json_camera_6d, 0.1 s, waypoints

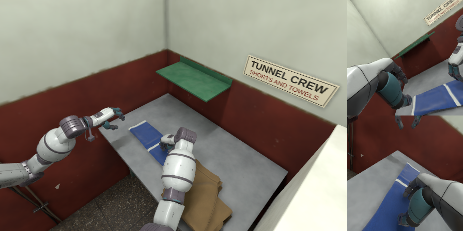R -33 221 1084, -1 75 67, -64 -51 57, 53, tips 21 21 153, 30 94 154, 6 95 155. L -314 39 1020, 32 34 88, -51 85 -14, 38, tips 21 -29 154, 30 -87 155, 6 -87 154. Base. Camera 952, 0 -74 -67
{"right": {"position": [-0.033, 0.221, 1.084], "rotation": [-0.767, 0.422, -0.484, -0.642, -0.514, 0.569], "gripper": 0.053, "thumb": [0.021, 0.021, 0.153], "index": [0.030, 0.094, 0.154], "middle": [0.006, 0.095, 0.155]}, "left": {"position": [-0.314, 0.039, 1.020], "rotation": [0.797, 0.408, -0.446, -0.513, 0.847, -0.141], "gripper": 0.038, "thumb": [0.021, -0.029, 0.154], "index": [0.030, -0.087, 0.155], "middle": [0.006, -0.087, 0.154]}, "base": [0.000, 0.000, 0.000]}

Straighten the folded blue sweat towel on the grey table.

{"right": {"position": [-0.059, 0.194, 1.103], "rotation": [-0.757, 0.435, -0.488, -0.654, -0.506, 0.563], "gripper": 0.048, "thumb": [0.021, 0.025, 0.153], "index": [0.030, 0.091, 0.154], "middle": [0.006, 0.092, 0.154]}, "left": {"position": [-0.314, 0.039, 1.020], "rotation": [0.797, 0.408, -0.446, -0.514, 0.846, -0.145], "gripper": 0.038, "thumb": [0.022, -0.028, 0.153], "index": [0.030, -0.086, 0.155], "middle": [0.006, -0.087, 0.154]}, "base": [0.000, 0.000, 0.000]}
